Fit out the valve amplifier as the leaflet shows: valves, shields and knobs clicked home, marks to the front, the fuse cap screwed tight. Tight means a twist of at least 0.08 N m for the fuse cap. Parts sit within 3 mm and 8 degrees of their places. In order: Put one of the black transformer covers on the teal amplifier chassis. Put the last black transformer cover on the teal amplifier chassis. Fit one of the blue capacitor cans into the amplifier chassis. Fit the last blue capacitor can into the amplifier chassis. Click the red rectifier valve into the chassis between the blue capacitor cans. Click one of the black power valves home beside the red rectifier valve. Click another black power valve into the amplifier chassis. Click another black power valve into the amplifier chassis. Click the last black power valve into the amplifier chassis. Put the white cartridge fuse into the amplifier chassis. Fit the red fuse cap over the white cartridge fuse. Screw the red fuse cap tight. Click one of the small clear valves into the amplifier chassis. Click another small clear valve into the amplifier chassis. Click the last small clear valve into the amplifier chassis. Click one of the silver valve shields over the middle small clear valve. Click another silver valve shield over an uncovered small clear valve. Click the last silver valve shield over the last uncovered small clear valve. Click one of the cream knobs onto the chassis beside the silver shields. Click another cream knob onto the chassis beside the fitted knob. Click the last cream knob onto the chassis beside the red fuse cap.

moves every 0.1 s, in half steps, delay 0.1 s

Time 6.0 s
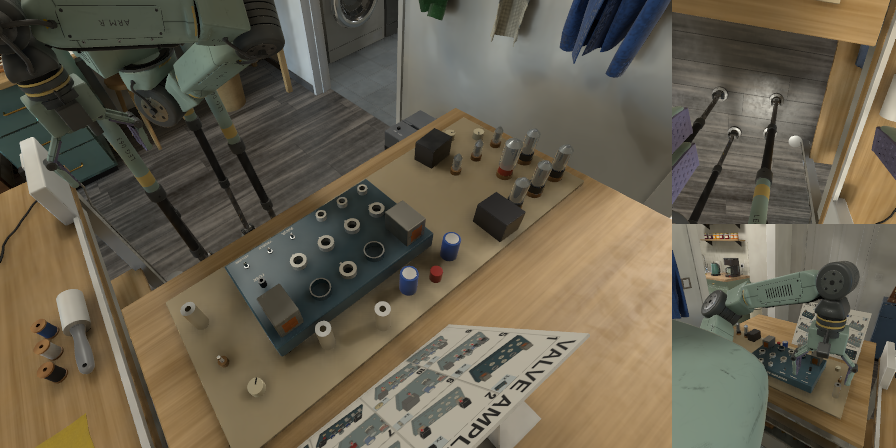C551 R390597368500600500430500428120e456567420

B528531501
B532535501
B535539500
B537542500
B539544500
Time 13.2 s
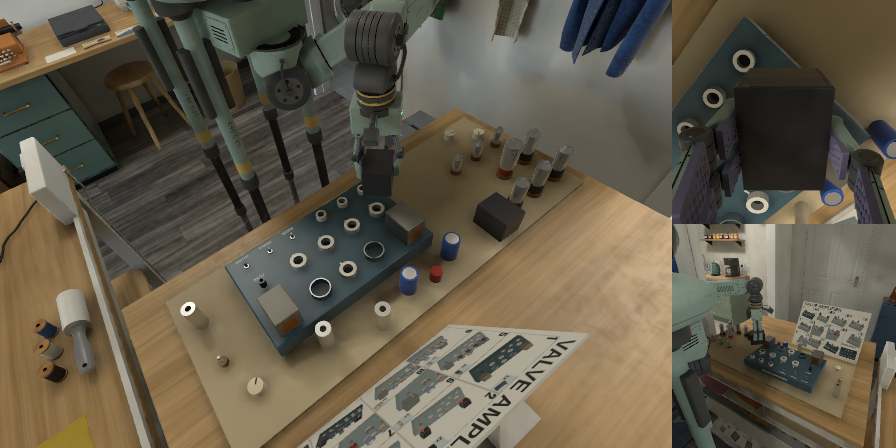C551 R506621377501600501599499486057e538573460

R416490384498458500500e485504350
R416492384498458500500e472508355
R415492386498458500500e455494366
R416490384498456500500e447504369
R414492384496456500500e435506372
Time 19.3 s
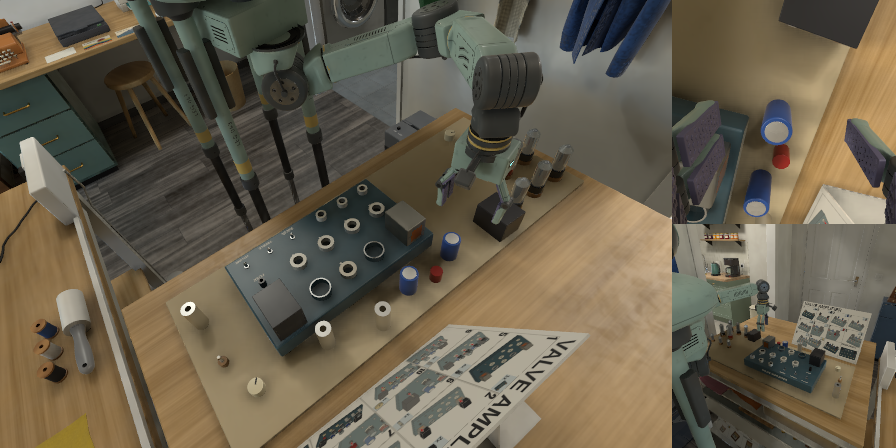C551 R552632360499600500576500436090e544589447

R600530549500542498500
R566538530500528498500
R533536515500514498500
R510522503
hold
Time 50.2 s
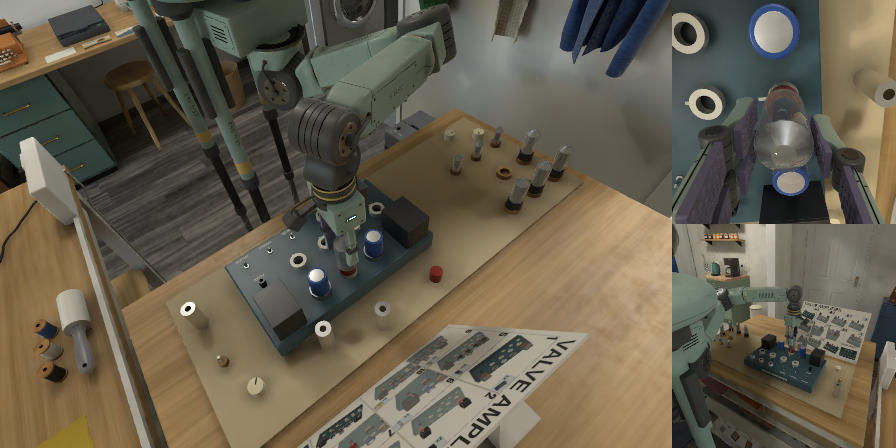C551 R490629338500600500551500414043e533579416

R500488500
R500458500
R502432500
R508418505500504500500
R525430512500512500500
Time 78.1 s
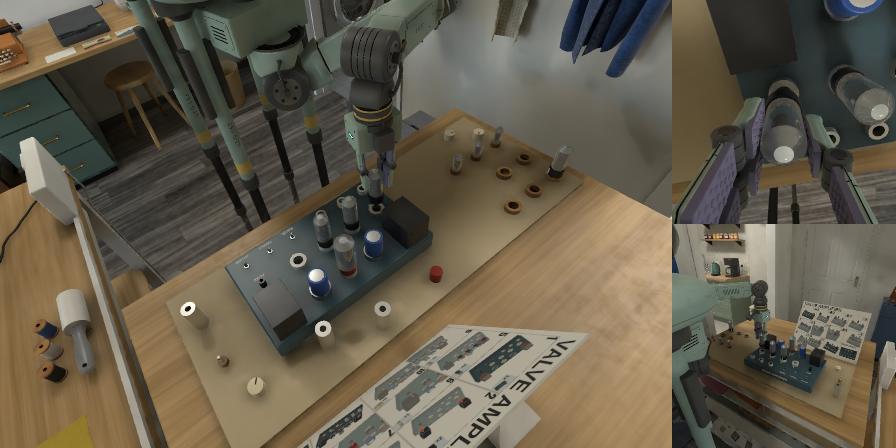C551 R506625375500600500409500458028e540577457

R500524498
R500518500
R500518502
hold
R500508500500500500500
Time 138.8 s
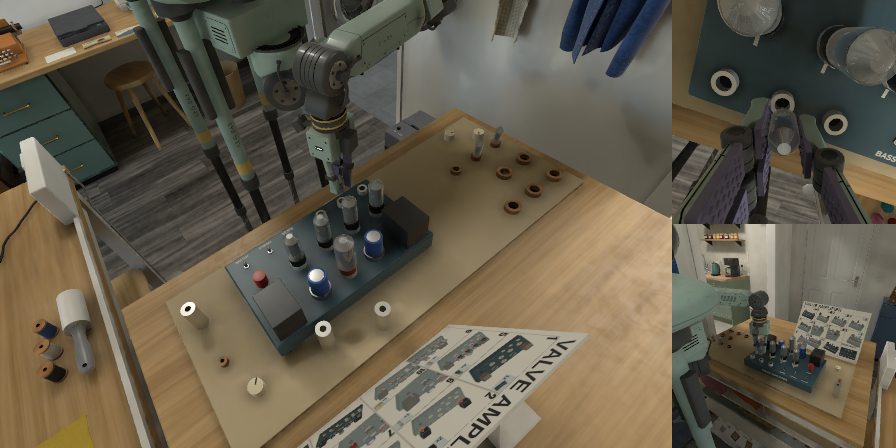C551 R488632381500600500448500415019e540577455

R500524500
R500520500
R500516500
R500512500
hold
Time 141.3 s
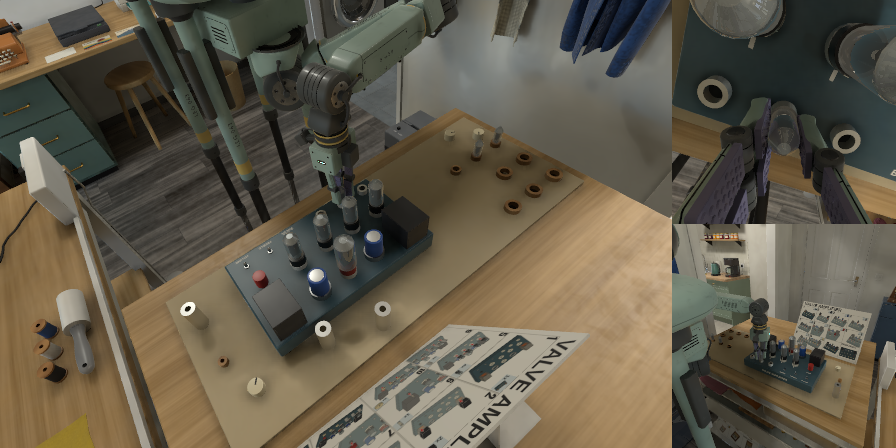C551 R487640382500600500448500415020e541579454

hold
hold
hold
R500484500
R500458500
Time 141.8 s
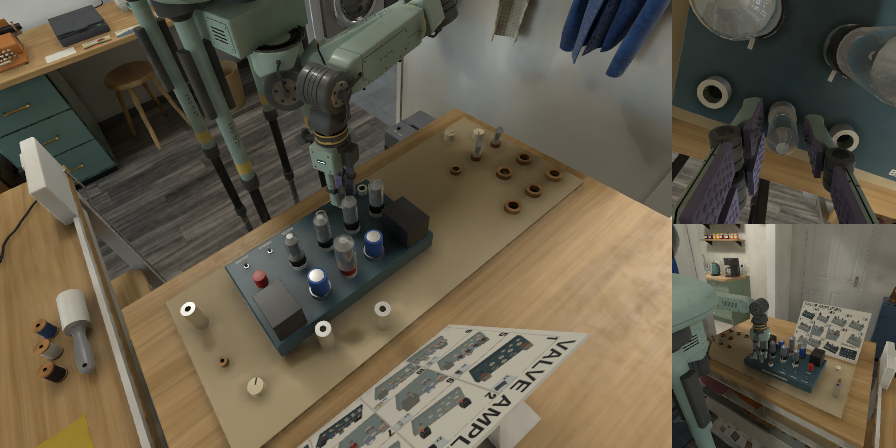C551 R487640381500600500448500415030e541579454

R504436502
R510428505
R531444515500498500500
R564470532500494500500
R592498546500492500503e500532590
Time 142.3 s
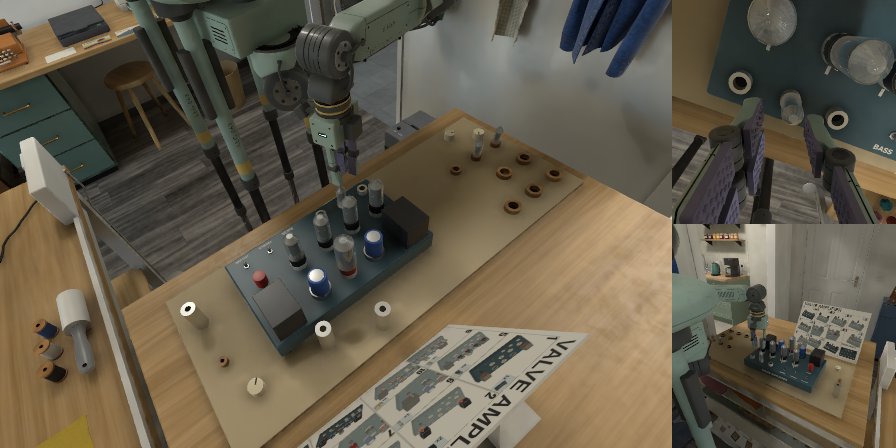C551 R492625384500600500448500414030e539576458

R610512554502492500503e497542600
R617516558502492500500
R621516561500492500500e480534597
R623516561500490498500e468510594
R621516561500490498500e467508579
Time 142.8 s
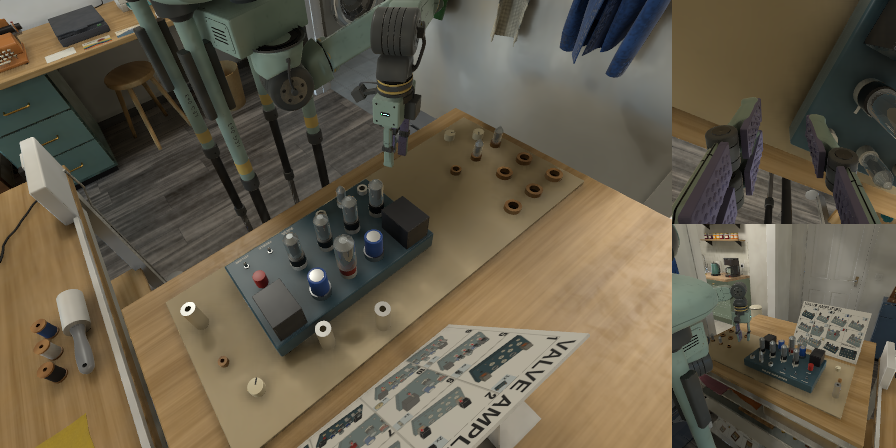C551 R520627398499600499455499411033e538586482

R619518558502490498500e466498565
R623518561502492498503e467494555
R621516561500492498500e474500544
R623516561500490498500
R616518556500490498500
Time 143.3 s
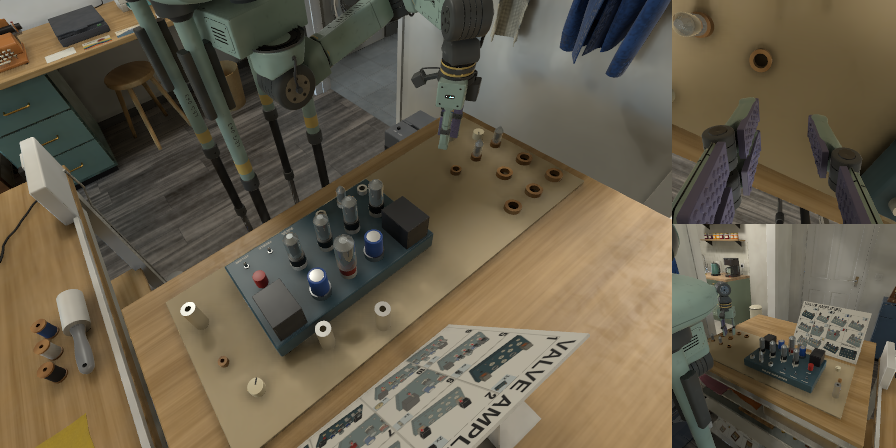C551 R551631413499600499462499408036e530587499

R610520554502492498500
R585524543500494498500
R554532527
R527532512
hold
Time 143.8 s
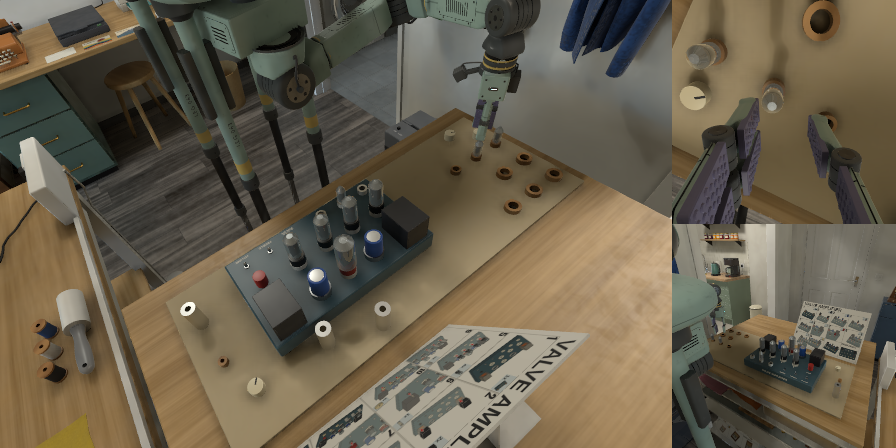C551 R572638424499600499467499406036e530592502

R502506500502500498500
R500500500
hold
R500510504500500500494
R501526510
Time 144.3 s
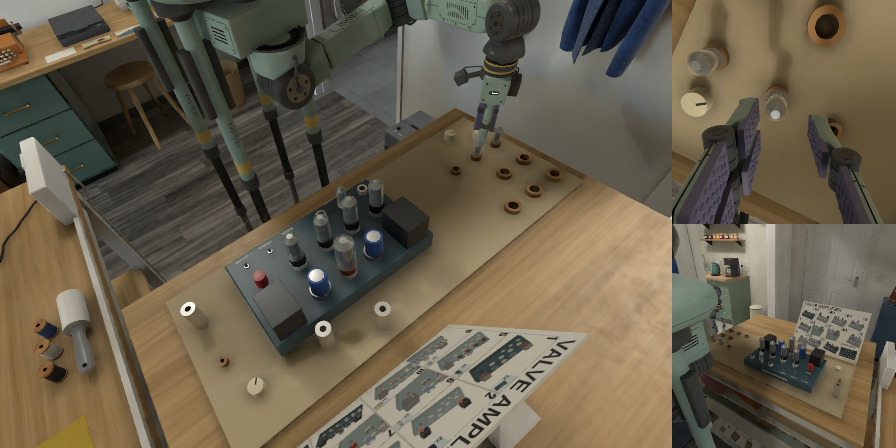C551 R573639424500600500467500406036e530593502

R501542512
R501552508
R500552502
R500544500
R500528500
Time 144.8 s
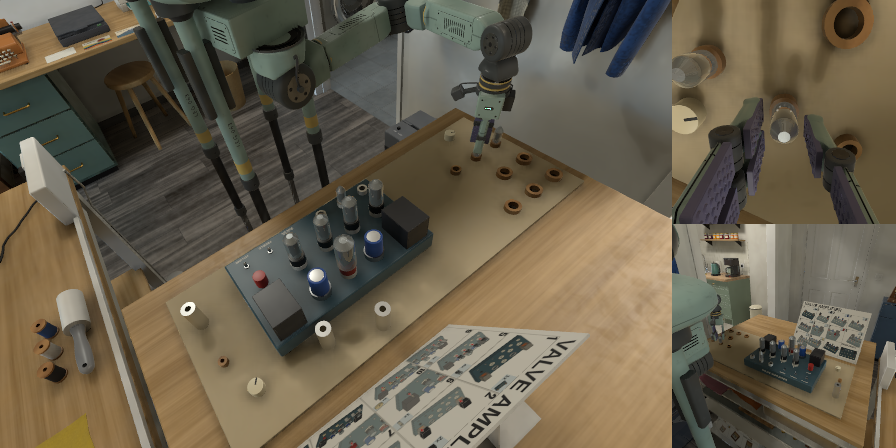C551 R573650426500600500467500406030e529598504

R500514500
hold
hold
R500500500500500500480
hold
hold
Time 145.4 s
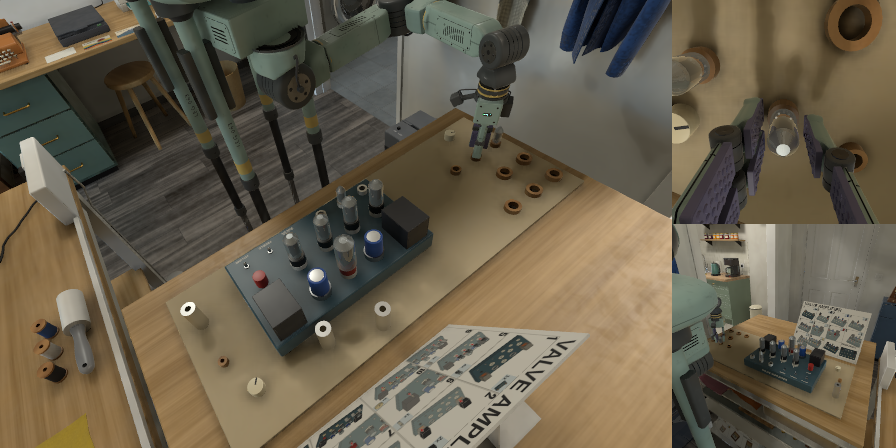C551 R573653426500600500467500406028e529600504

hold
hold
hold
hold
hold
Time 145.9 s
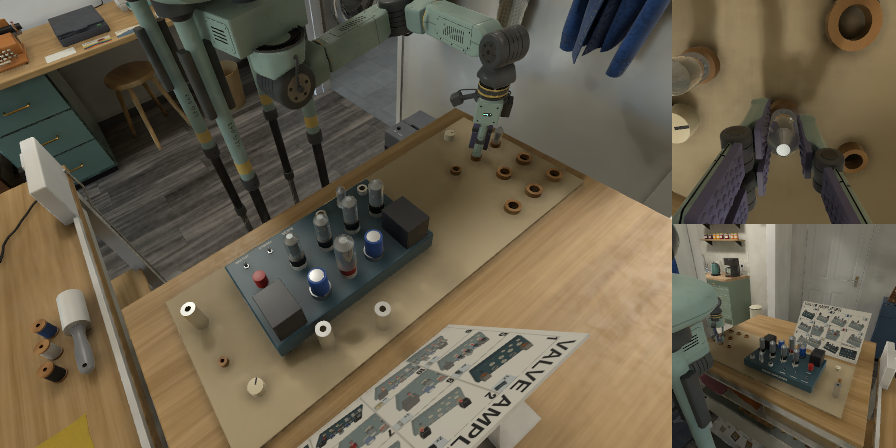C551 R573653426500600500467500406019e529600504

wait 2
R500472500
R496446498
R481434490
R458444480500502500500
R427458464500506500500
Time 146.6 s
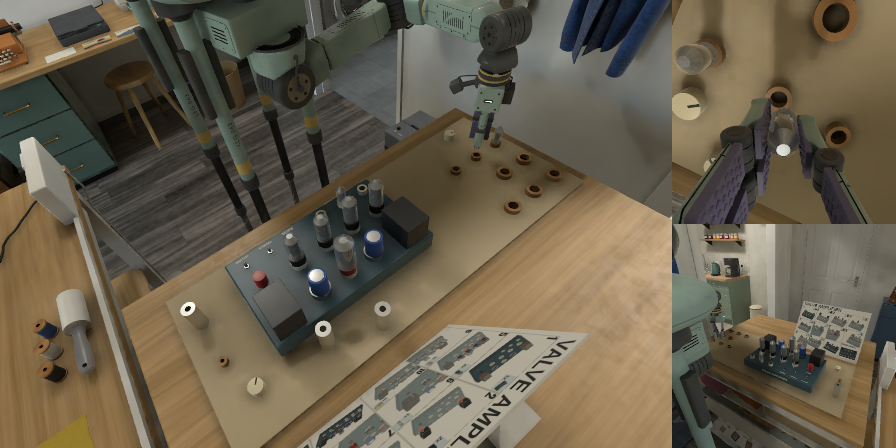C551 R570643424500600500467500406019e529596504

R402468451500508500500
R388476446500508500500
R382478444500508502500
R384478444500508502500
R384478444500508504500e514466459
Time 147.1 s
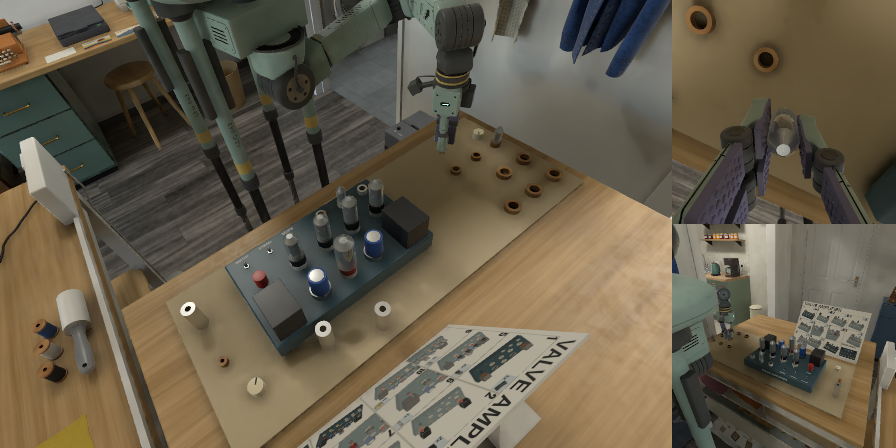C551 R544635412501600500461501408019e529589501

R384478444500508502500
R384478444500508502500
R382476444498508502500
R386478446500506504500
R398484451500506504500e525484418
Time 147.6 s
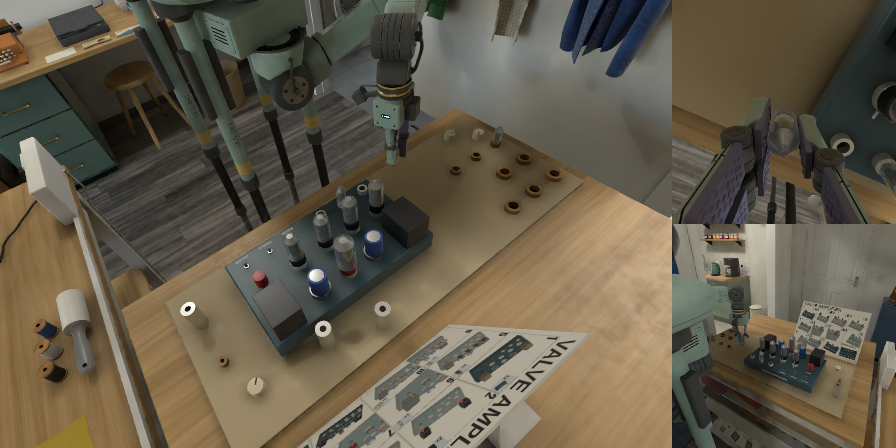C551 R515629398501600500455501411019e533579487

R417496459500506502500e527500424
R444514473e521510448
R471526485498502502500e509508471
R488522495
hold
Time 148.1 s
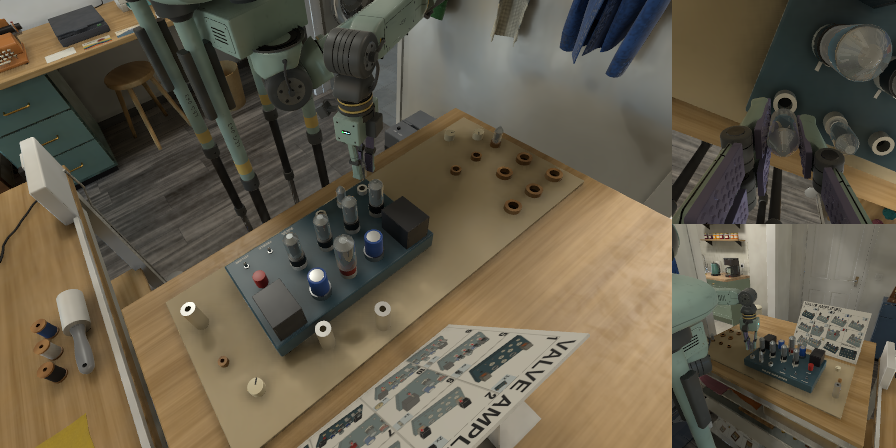C551 R499631391500600500451500413019e538577472

R500500500500500500500
hold
R500502498
R500514500
R500526500
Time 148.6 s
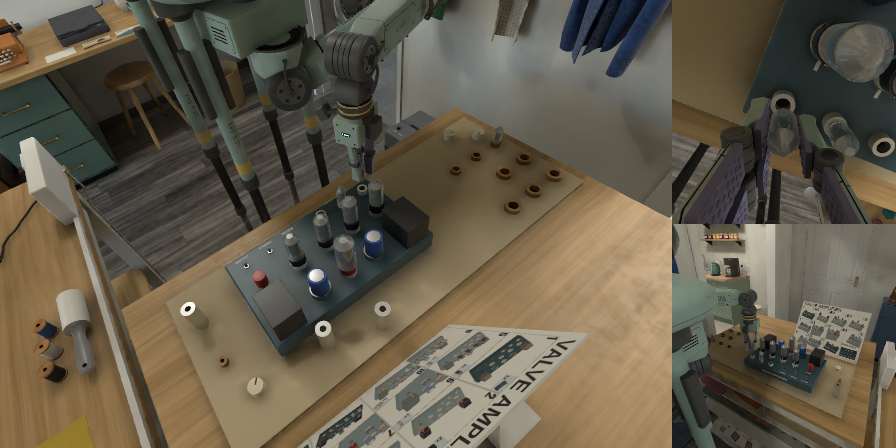C551 R499632390500600500451500413019e538578471

R500528500
R500524500
R500520500
R500516500
R502512498
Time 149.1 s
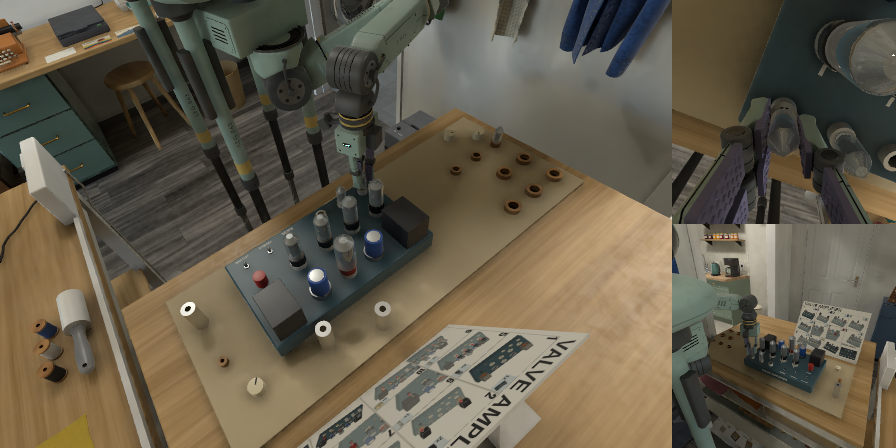C551 R499638391500600500451500413019e539580471

hold
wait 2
R500512498
R500520498
R502522498
R502524498
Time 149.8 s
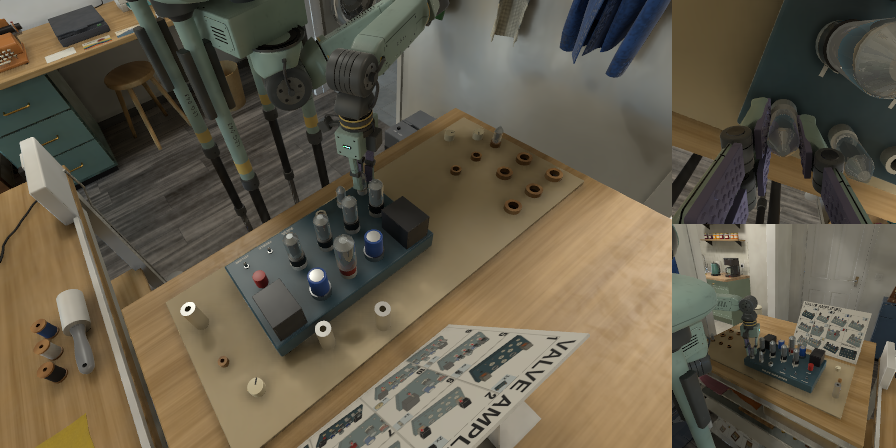C551 R499639391500600500451500413019e540581471

hold
hold
R502508498
R500500498
R500498498
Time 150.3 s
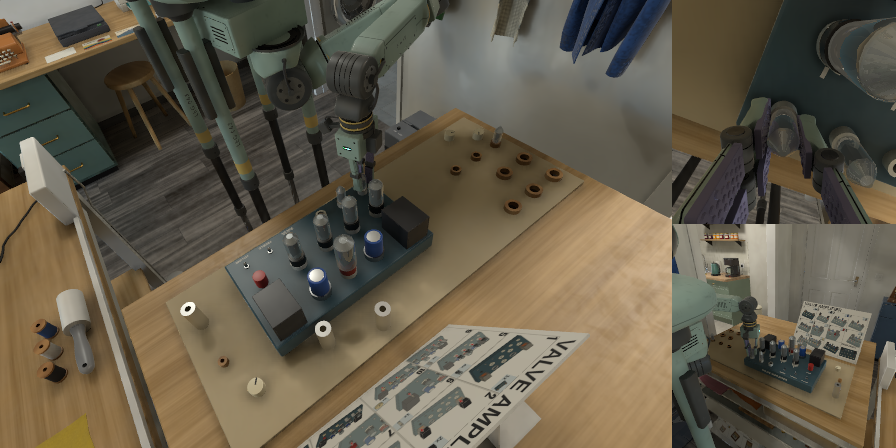C551 R499640391500600500451500413019e540581471

hold
hold
R500498500498500500511
hold
R500498500500500500500
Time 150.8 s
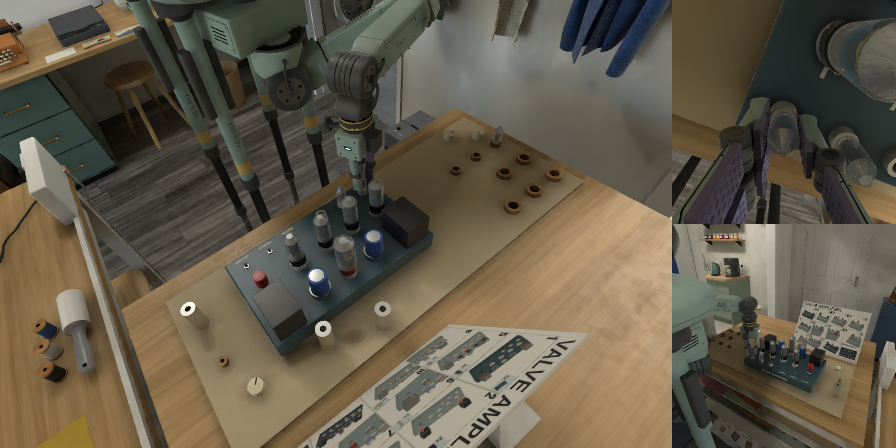C551 R499640390500600500451500413023e540581471

hold
R502484500
R500456500
R504434502
R512428505
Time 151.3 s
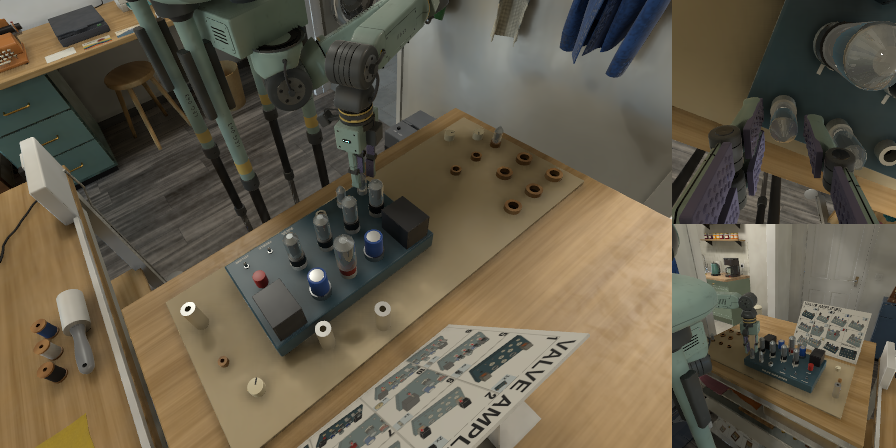C551 R499634390500600500451500413030e539580471

R535444517500496500500
R567472534500494500500e487512559
R598498551500492500503
R617510562500490500503
R623514565502490500500e477536584
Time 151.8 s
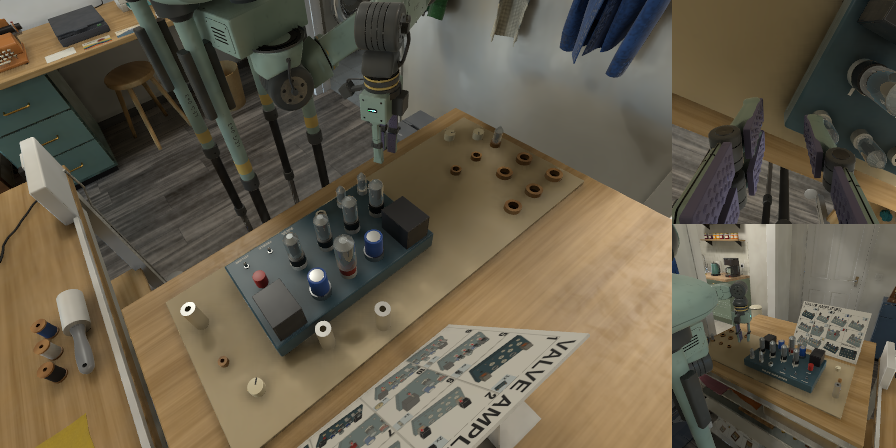C551 R514625398500600499455499411031e536581482

R625516565502490500500e461504579
R625518567502488498500e462502567
R627516567500488498500e473518552
R625516565500490498500e474504540
R625516565500490498503e475490530
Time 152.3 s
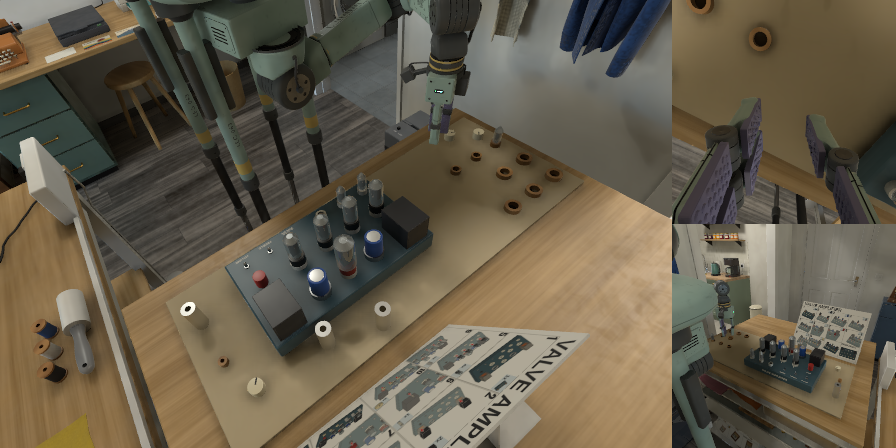C551 R546629415499600499464499407033e529587500

R623516565502490496500e484494519
R627516565502488496500
R623518565500488498500
R613518560500490498500
R590522548500494498500
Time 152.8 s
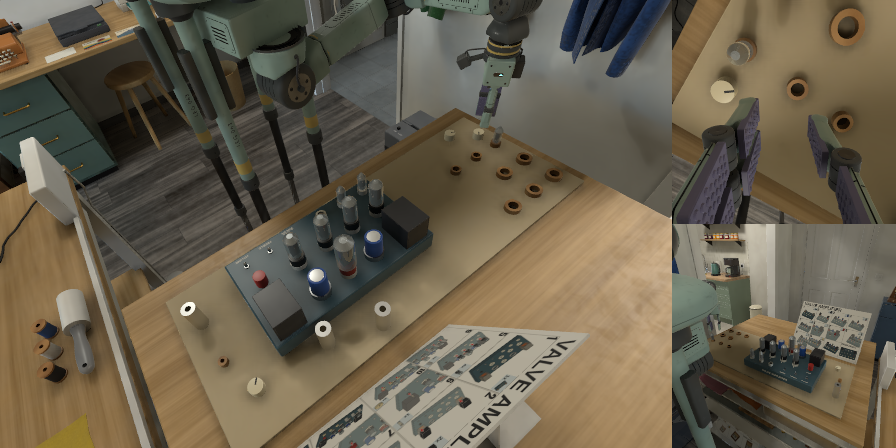C551 R577633431499600499473499404036e526588505

R558532529502496496500
R529532513
R512518503
hold
hold
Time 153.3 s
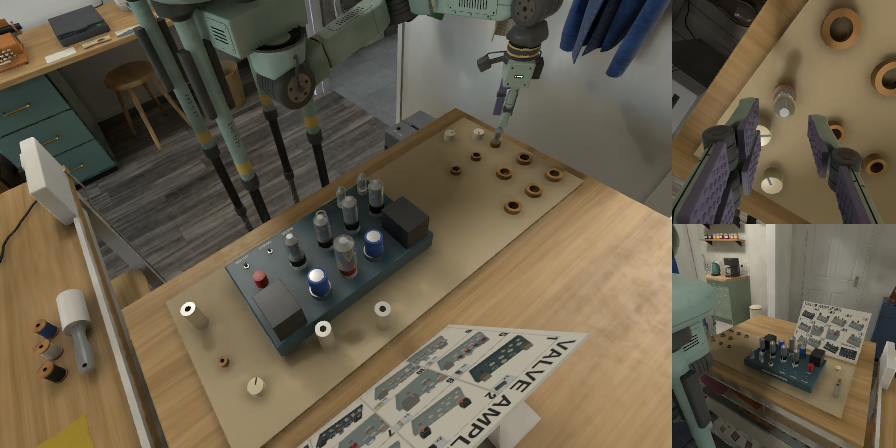C551 R588639437500600500475500403036e528592504

hold
R500520498500504500497
R498540498500508500500
R498554498500508500496
R500552500500504500497
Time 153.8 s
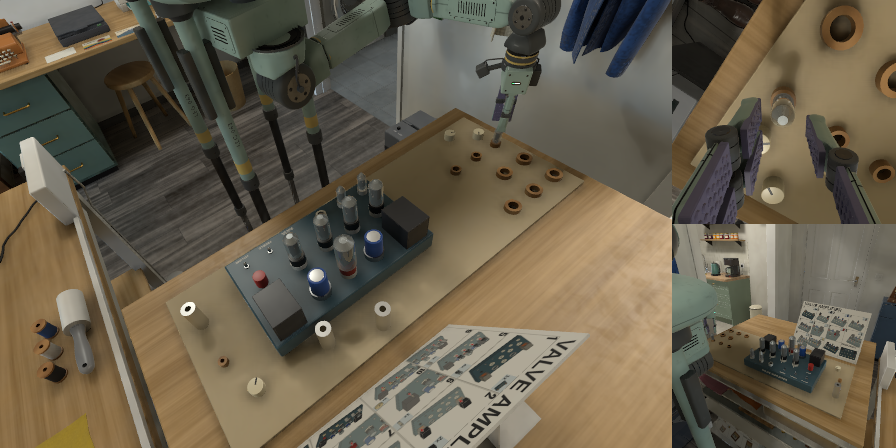C551 R588642437500600500473501404033e529594504

R500544500
R500538500
R500522500
hold
hold
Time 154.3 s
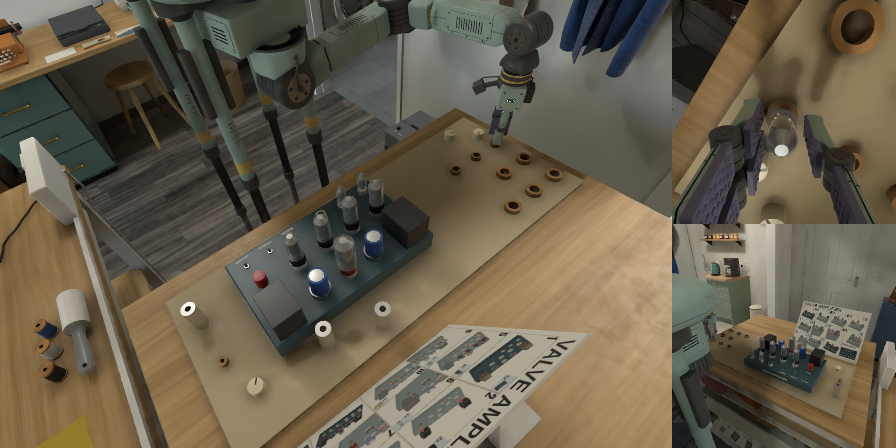C551 R588653437500600501471501404030e529599505

R500500500498500500480
hold
hold
hold
R500500500
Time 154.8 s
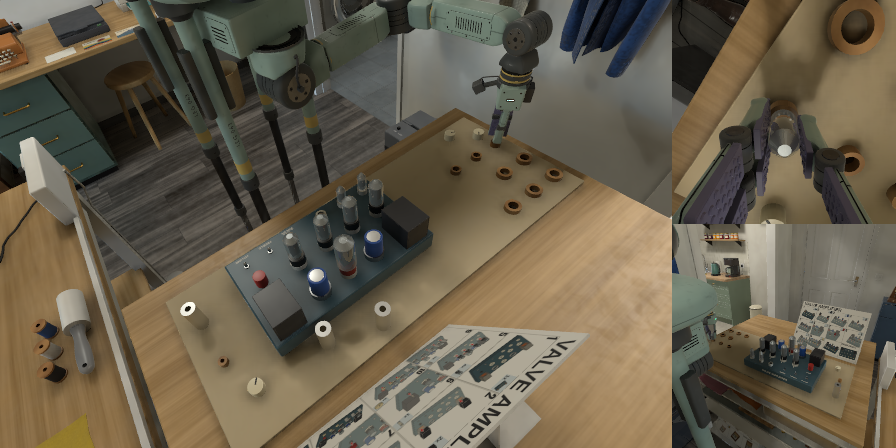C551 R588653437500600500471500404020e529599505

hold
hold
hold
R500472500
R496444498
R475430486
